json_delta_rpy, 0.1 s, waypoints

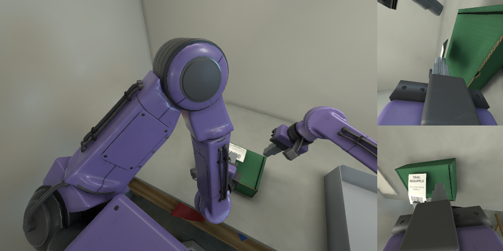R 538 -13 156, -3 33 -94, 9 -94 -33, 0. L 453 84 149, 95 9 -31, -31 -3 -95, 0. Base. Head 34 49. Camera 115 43 663, 55 37 -75, 56 -83 0

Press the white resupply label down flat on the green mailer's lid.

{"right": {"position": {"x": -10.1, "y": 95.4, "z": -21.6}, "rotation": {"roll": -5.0, "pitch": -0.5, "yaw": 0.1}}, "left": {"position": {"x": -8.6, "y": -1.0, "z": -33.6}, "rotation": {"roll": 0.4, "pitch": 0.0, "yaw": -0.3}}, "base": {"forward": 0.2, "left": 0.0, "turn_left": 0.0}, "head": {"pan": -0.1, "tilt": 0.0}}
